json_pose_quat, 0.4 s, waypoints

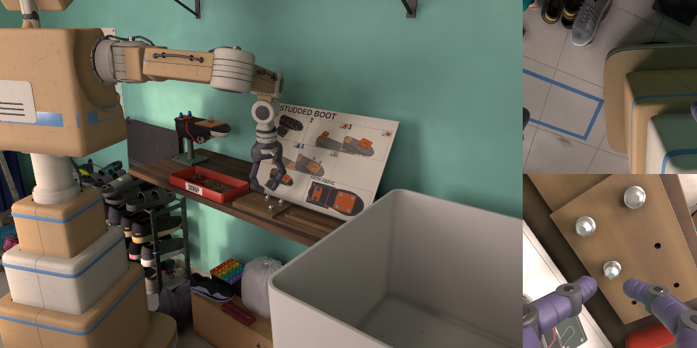R 175 -595 812, 9 -1 -100, -56 82 -6, 20, tips 0 -19 146, 0 18 146. L 272 218 727, 0 0 -100, 0 -100 0, 126, tips 0 75 146, 0 -74 147. Base. Camera -911 -860 1269, 91 24 -35, 26 -97 0
{"right": {"position": [0.175, -0.595, 0.812], "rotation": [0.040, -0.296, 0.954, -0.017], "gripper": 0.020, "thumb": [0.000, -0.019, 0.146], "index": [0.000, 0.018, 0.146]}, "left": {"position": [0.272, 0.218, 0.727], "rotation": [0.001, -1.000, 0.000, 0.001], "gripper": 0.126, "thumb": [0.000, 0.075, 0.146], "index": [0.000, -0.074, 0.147]}, "base": [0.000, 0.000, 0.000]}

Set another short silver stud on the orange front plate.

{"right": {"position": [0.178, -0.594, 0.781], "rotation": [0.001, -0.311, 0.950, 0.001], "index": [0.000, 0.017, 0.146]}, "left": {"rotation": [0.000, -1.000, 0.000, 0.001]}}
